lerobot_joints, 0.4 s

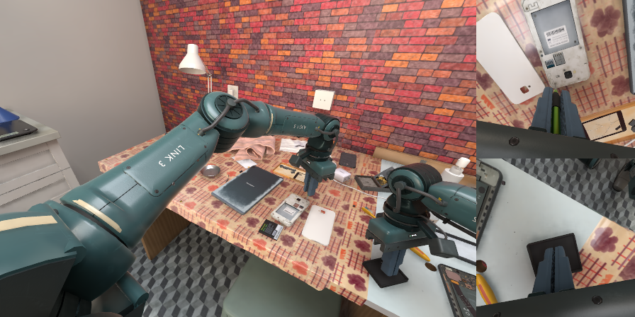R joints 84 15 -88 73 -93 100 -167, 497 -77 31, -15 -15 -98, -71 71 0, 2. L joints 103 10 -127 46 -56 74 170, 623 145 60, 1 -1 -100, 61 79 0, 11. Torso joints 252. Base. Head 35 30. Camera 103 52 455, 71 49 -51, 57 -82 0
{"right_j1.pos": 83.7, "right_j2.pos": 15.1, "right_j3.pos": -88.2, "right_j4.pos": 73.1, "right_j5.pos": -93.1, "right_j6.pos": 100.1, "right_j7.pos": -166.7, "right_grip.pos": 1, "left_j1.pos": 102.7, "left_j2.pos": 10.0, "left_j3.pos": -127.2, "left_j4.pos": 46.4, "left_j5.pos": -55.9, "left_j6.pos": 74.3, "left_j7.pos": 169.9, "left_grip.pos": 10, "t1.pos": 252.5, "forward.pos": 0.0, "left.pos": 0.0, "turn_left.pos": 0.0, "pan.pos": 35.0, "tilt.pos": 30.5}

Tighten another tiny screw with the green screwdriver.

{"right_j1.pos": 82.6, "right_j2.pos": 15.0, "right_j3.pos": -89.1, "right_j4.pos": 73.2, "right_j5.pos": -94.2, "right_j6.pos": 98.9, "right_j7.pos": -168.1, "right_grip.pos": 3, "left_j1.pos": 102.6, "left_j2.pos": 9.9, "left_j3.pos": -127.2, "left_j4.pos": 46.2, "left_j5.pos": -55.9, "left_j6.pos": 74.3, "left_j7.pos": 169.8, "left_grip.pos": 0, "t1.pos": 252.4, "forward.pos": -0.1, "left.pos": 0.1, "turn_left.pos": 0.0, "pan.pos": 35.0, "tilt.pos": 30.5}
